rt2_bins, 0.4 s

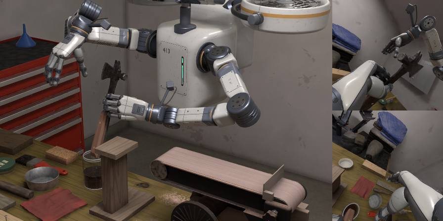R 499 -62 394, 0 0 -100, 100 0 0, 96, tips 15 -12 123, 21 106 124, 4 106 125, -13 107 122, -28 104 102. L 368 -30 297, 10 -99 -7, -90 -6 -43, 4, tips 15 -36 123, 22 -55 124, 4 -55 123, -12 -54 121, -28 -56 109. Camera 1444 1317 948, -65 -66 -37, -71 70 0

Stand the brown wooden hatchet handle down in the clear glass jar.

0 128 128 128 128 128 128 0 128 128 128 128 128 128 128 128 128 128 128 128 128 128 128 139 127 89 129 130 126 255 128 128 128 128 128 128 128 128 128 128 128 128 128 128 128
